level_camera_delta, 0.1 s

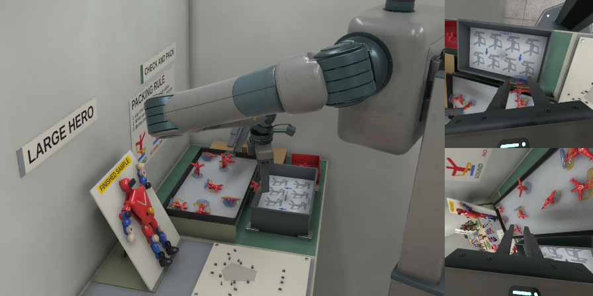R 55 717 1593, -35 72 -60, 60 67 44, 27. L 145 762 1422, 10 98 20, 9 19 -98, 48. Base. Camera 907, 1 41 91, 100 -2 0

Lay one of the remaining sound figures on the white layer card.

R488514534530523466500 L531526488480521512497 B500500500
